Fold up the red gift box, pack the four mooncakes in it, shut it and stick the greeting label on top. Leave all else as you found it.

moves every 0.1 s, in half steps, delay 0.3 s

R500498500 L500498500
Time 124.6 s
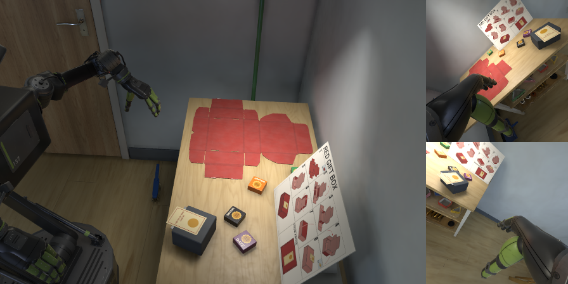C542 R396715371500600500598500478096t515488623i521606624m504606625r487607622l472604602e308695347 L437719535501600500402500521096t515512623i521394624m504394625r487393622l472396602e385709600

hold
Li501500500r500511501l500502501
Li502500500m501500500r500542494l502524507
Li502500500m502500500r502563467l506554496
Lr503551448l507561468
Ll505539455
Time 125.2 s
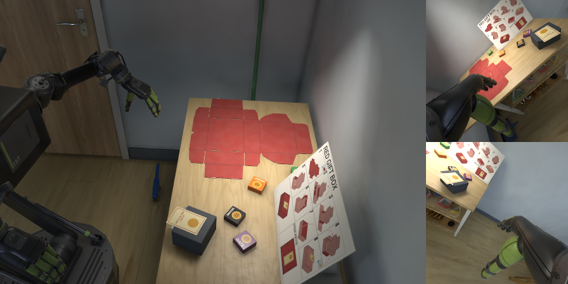C542 R396714371500600500598500478096t515488623i521606624m504606625r487607622l472604602e308695347 L437719535501600501402500521096t515512623i522395624m504394625r487400622l472398603e386709600

Ll501511465
Ll500499484
Lr500499495l500499494
hold
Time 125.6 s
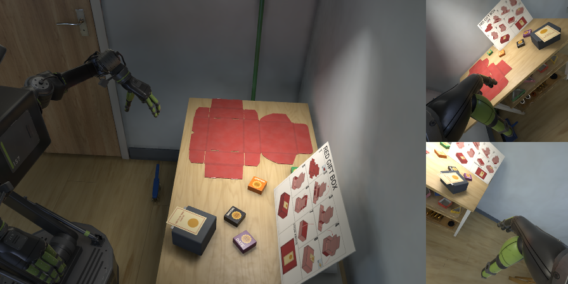C542 R396714371500600500598500478096t515488623i521606624m504606625r487607622l472604602e308695347 L437719535501600501402501521096t515512623i523394624m506394625r490461571l479462566e386709600

Ri501500500r500489501l500498501
Ri502500500m501500500r500458494l502476507
Ri502500500m502500500r502437467l506446496
Rm502500500r503449447l507439468
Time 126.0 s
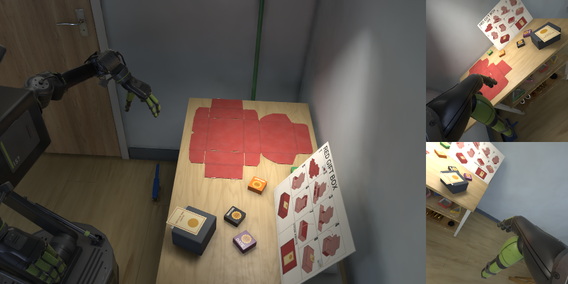C542 R396714371500600500598500478096t515488623i521606624m504606625r487604622l472604603e308695347 L437719535501600501402501521096t515512623i523394624m506394625r490460567l478461560e386709600

Rr502477457l505461455
Rl501489465
Rr500500496l500500486
Rr500500498l501500497
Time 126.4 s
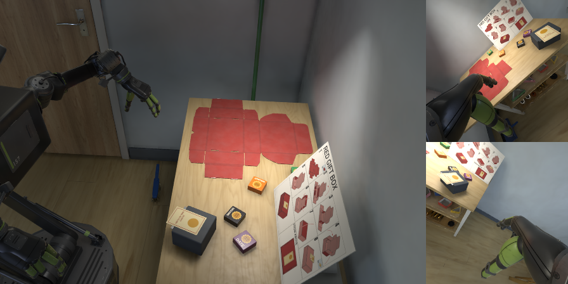C542 R396714371500600500598500478096t515488623i523606624m506606625r490539574l479538577e308695347 L437719535501600501402501521096t515512623i523394624m506394625r490460566l478461560e386709600

R499494502r500500498l501500498e500494500 L499494502
R499480502r500500498e500480500 L499480502e498480501
R500466500r500500498e498468499 L500468500e500468500
R500466500r500500498l500500498e498464499 L500466500e500466500
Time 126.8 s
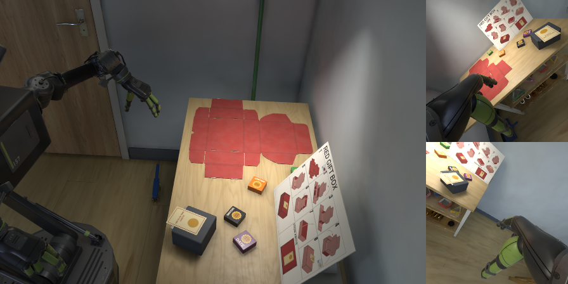C542 R396714371500600500598500478096t515488623i523606624m506606625r490539569l479538563e308695347 L437718535501600501402500521096t515512623i523394624m506394625r490460566l478461560e385708600

R500476500e498474499 L500476500e500476500
hold
Rr500501499l500501499
R498498501 L498498501
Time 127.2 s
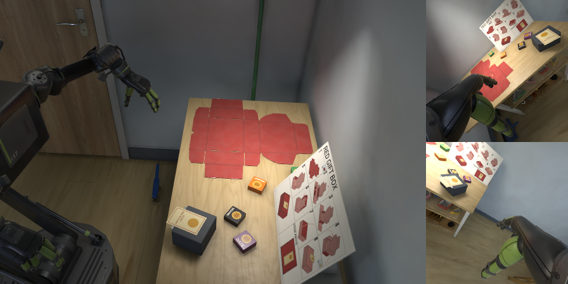C542 R396708371500600500598500478096t515488623i523606624m506606625r490539567l479538560e308688347 L437712535501600500402501521096t515512623i523394624m506394625r490460566l478461560e385702600

hold
hold
B500501500
B502507502
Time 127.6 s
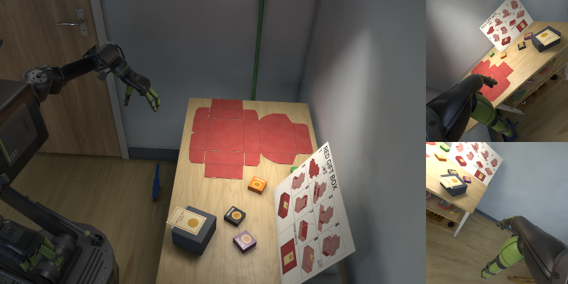C542 R396708371500600500598500478096t515488623i523606624m506606625r490540566l479539559e307688347 L437712535501600501402500521096t515512623i523394624m506394625r490460566l478461560e385702600

B504517504
B506527507
B508536509
B510544511
